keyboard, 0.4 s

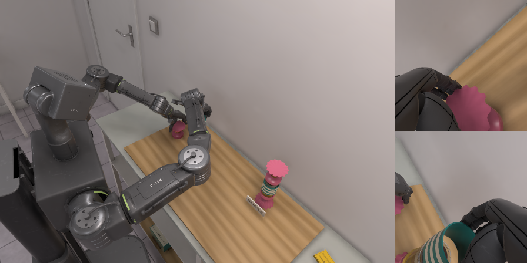R 38 777 884, 0 100 0, 44 0 90, 55, tips 13 5 105, 17 72 106, 3 73 105, -11 68 102, -24 69 92. L -58 940 1006, 0 100 0, -76 0 -65, 81, tips 12 10 103, 18 -88 105, 3 -89 106, -11 -90 102, -23 -87 86. Base. Camera 1016, 3 69 72, 100 -4 0

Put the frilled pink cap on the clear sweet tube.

R> f33 x15
